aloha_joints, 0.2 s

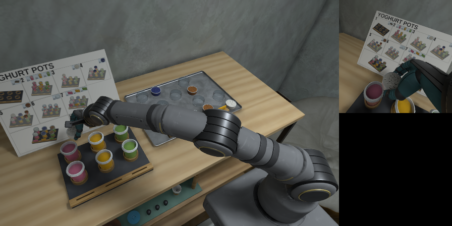R joints -57 59 -25 55 15 25 52, 554 471 135, 2 47 -88, 100 -3 0, 44, tips 13 11 104, 17 67 106, 3 67 105. Torso joints 541. Base. Camera 6 435 738, 58 -36 -73, -48 -88 5
[-0.989, 1.024, -0.440, 0.967, 0.255, 0.440, 0.907, 0.54, 0.013, 0.011, 0.104, 0.017, 0.067, 0.106, 0.003, 0.067, 0.105, 0.541, 0.000, 0.000, 0.000]

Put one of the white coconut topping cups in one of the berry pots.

[-0.984, 1.119, -0.400, 0.816, 0.253, 0.477, 0.884, 0.36, 0.013, 0.022, 0.103, 0.017, 0.060, 0.105, 0.003, 0.063, 0.105, 0.541, 0.000, 0.000, 0.000]
